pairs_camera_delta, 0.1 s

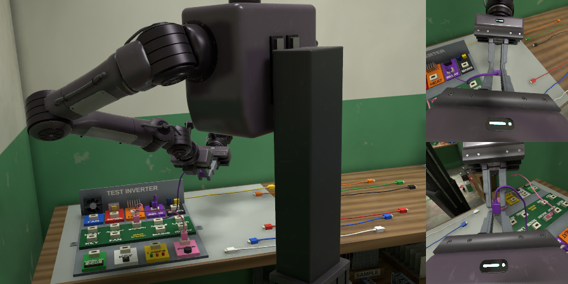R -25 105 1451, -25 62 -74, -95 -3 30, 17. L -33 89 1425, 29 43 85, 94 3 -33, 17. Base. Camera 1442, -5 -97 -23

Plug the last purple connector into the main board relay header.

R: position x=+0 y=+0 z=+1 grip=+13 | L: position x=+0 y=+0 z=+1 grip=-17
